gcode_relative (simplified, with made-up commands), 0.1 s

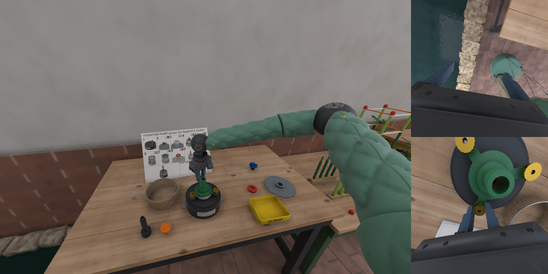R 727 -120 114, 0 0 -100, -54 84 0, 25. L 387 578 342, 0 0 -100, 0 -100 0, 110. Base. Camera 150 -16 641, 88 -19 -44, -21 -98 0

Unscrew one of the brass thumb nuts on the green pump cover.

T1 G91 G1 X0.0 Y0.0 Z0.0 A0.0 B0.0 C0.0 S0.2
